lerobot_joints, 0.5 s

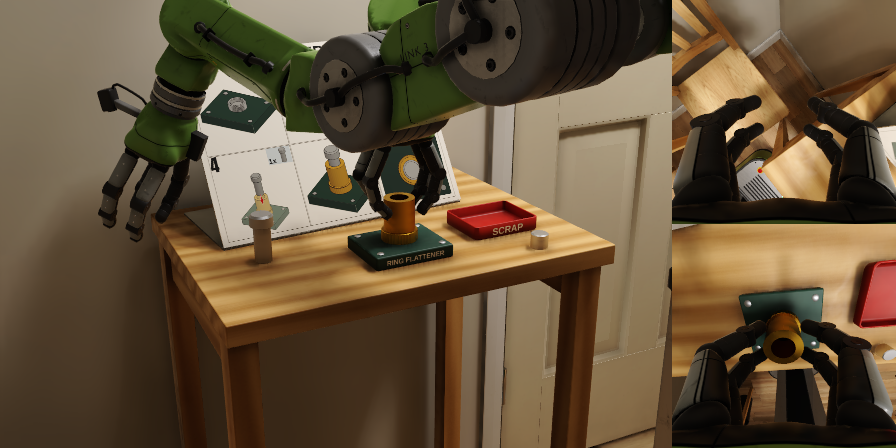R joints -24 4 65 25 38 -114 158, 530 -1 74, 0 0 -100, -12 -99 0, 37, tips 19 -27 146, 18 26 146, -18 26 147, -18 -27 146. L joints 11 -20 75 47 135 99 -84, 553 358 117, 28 32 -91, 75 -66 0, 50, tips 18 33 147, 18 -33 147, -18 -33 147, -18 33 147. Torso joints 733. Base. Camera -423 559 448, 85 -41 -34, -44 -90 -3
{"right_j1.pos": -23.7, "right_j2.pos": 3.9, "right_j3.pos": 64.9, "right_j4.pos": 24.7, "right_j5.pos": 37.5, "right_j6.pos": -114.2, "right_j7.pos": 158.2, "right_grip.pos": 29, "right_thumb_x.pos": 18.5, "right_thumb_y.pos": -26.5, "right_thumb_z.pos": 146.3, "right_index_x.pos": 18.4, "right_index_y.pos": 26.5, "right_index_z.pos": 146.5, "right_middle_x.pos": -18.4, "right_middle_y.pos": 26.4, "right_middle_z.pos": 146.6, "right_ring_x.pos": -18.4, "right_ring_y.pos": -26.9, "right_ring_z.pos": 146.3, "left_j1.pos": 11.3, "left_j2.pos": -19.6, "left_j3.pos": 75.2, "left_j4.pos": 46.7, "left_j5.pos": 134.6, "left_j6.pos": 98.7, "left_j7.pos": -83.6, "left_grip.pos": 40, "left_thumb_x.pos": 18.4, "left_thumb_y.pos": 33.0, "left_thumb_z.pos": 146.6, "left_index_x.pos": 18.4, "left_index_y.pos": -33.2, "left_index_z.pos": 146.7, "left_middle_x.pos": -18.4, "left_middle_y.pos": -32.6, "left_middle_z.pos": 146.7, "left_ring_x.pos": -18.4, "left_ring_y.pos": 32.6, "left_ring_z.pos": 146.7, "t1.pos": 733.2, "forward.pos": 0.0, "left.pos": 0.0, "turn_left.pos": 0.0}

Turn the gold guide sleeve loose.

{"right_j1.pos": -23.8, "right_j2.pos": 4.4, "right_j3.pos": 62.9, "right_j4.pos": 27.1, "right_j5.pos": 38.3, "right_j6.pos": -115.7, "right_j7.pos": 136.8, "right_grip.pos": 18, "right_thumb_x.pos": 18.5, "right_thumb_y.pos": -21.4, "right_thumb_z.pos": 146.3, "right_index_x.pos": 18.4, "right_index_y.pos": 19.7, "right_index_z.pos": 146.5, "right_middle_x.pos": -18.4, "right_middle_y.pos": 20.8, "right_middle_z.pos": 146.7, "right_ring_x.pos": -18.4, "right_ring_y.pos": -20.2, "right_ring_z.pos": 146.2, "left_j1.pos": 11.3, "left_j2.pos": -19.5, "left_j3.pos": 75.2, "left_j4.pos": 46.6, "left_j5.pos": 134.6, "left_j6.pos": 98.7, "left_j7.pos": -83.6, "left_grip.pos": 40, "left_thumb_x.pos": 18.4, "left_thumb_y.pos": 32.9, "left_thumb_z.pos": 146.6, "left_index_x.pos": 18.4, "left_index_y.pos": -33.6, "left_index_z.pos": 146.7, "left_middle_x.pos": -18.4, "left_middle_y.pos": -32.7, "left_middle_z.pos": 146.8, "left_ring_x.pos": -18.4, "left_ring_y.pos": 32.7, "left_ring_z.pos": 146.8, "t1.pos": 733.2, "forward.pos": 0.0, "left.pos": -0.1, "turn_left.pos": 0.0}
